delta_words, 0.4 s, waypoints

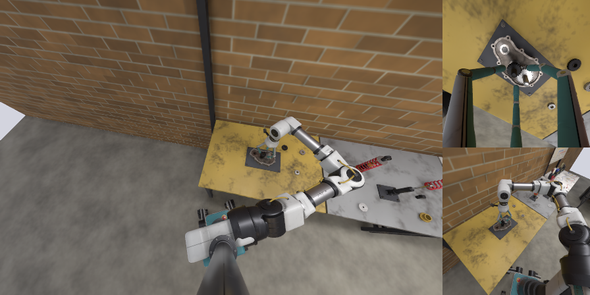R 305 951 434, 0 100 0, 100 0 -6, 55, tips 0 -34 199, 29 17 199, -30 17 199. Base. Camera 1071, 0 90 45, 100 1 0

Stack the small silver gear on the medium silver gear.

R right 89 up 22 away 13 ccw 7 open 1t500500500i500500500m500500500 B500500500
